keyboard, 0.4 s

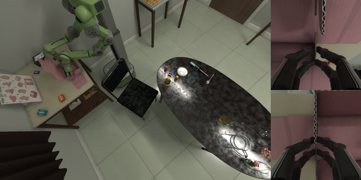R -988 1054 781, 0 100 0, 66 0 -75, 0, tips 18 -7 146, 18 7 146, -18 7 147, -18 -7 147. L -871 1015 576, -41 84 -35, 65 1 -76, 0, tips 19 6 146, 18 -8 146, -18 -6 146, -18 3 146. Base. Camera 1092, -12 93 34, 99 13 0

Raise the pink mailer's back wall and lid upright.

R> w1 L> z4 thumb 0 12 4 index 2 -18 7 middle 0 -16 6 ring 0 15 6
